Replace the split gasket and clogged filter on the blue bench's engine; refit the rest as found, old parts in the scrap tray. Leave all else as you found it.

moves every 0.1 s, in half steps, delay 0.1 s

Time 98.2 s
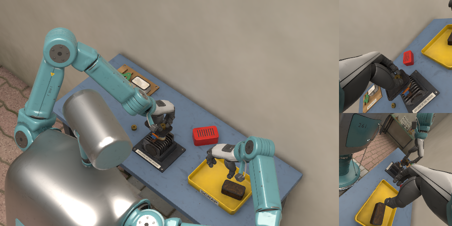C552 R538876492500600501425500566053t515513625i521581625m504580626e557841409 L493880538501600499442500418011t516469624i521443625m503441626e423787537

L498498504501380502500e583570540
L496498505501382502500e579584545
L495498503500382500500e575592539
L496498501500382500500e568602536
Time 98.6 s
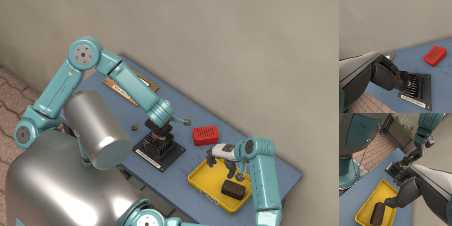C552 R538876492500600501425500566053t515513625i521581625m504580626e557841409 L493880539501600500514500401012t516469624i521443625m503441626e436799543

L496498501498382501500e557606534
L494500499498400501500t499489497i499506498m501507497
L494498499500440500500t500498500i500501500m500501500
Lt500501500i500499500m500499500e506496491
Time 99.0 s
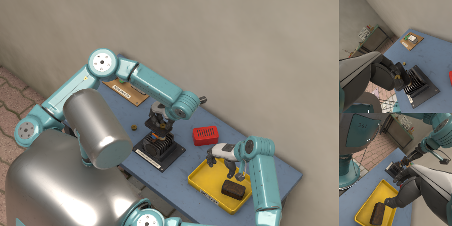C552 R538876492500600500425500566053t515513625i521581625m504580626e557841409 L493880540500600500579500439012t515470624i521443625m503442626e448818549

L499496498500500500500t500501500i500498500m500498500
L501494497498512501500t500501500i500498500m500497500
L502492499500524500500t500501499i500498500m500497500e494502509
L500492500500528500500t499504500i500493500m500492500
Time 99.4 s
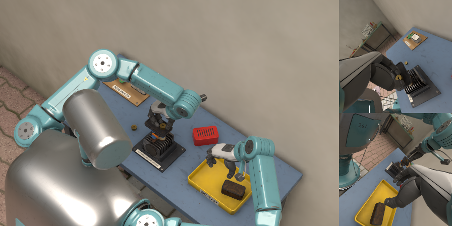C552 R538876492500600501425500566053t515513625i521581625m504580626e557841409 L492878539500600500577500436018t516472625i521440625m503439626e448818549

L500494500500518500500t499503500i500493500
Lt499501500m501495499
hold
Lm501500500
L500500500500518500500t500499500
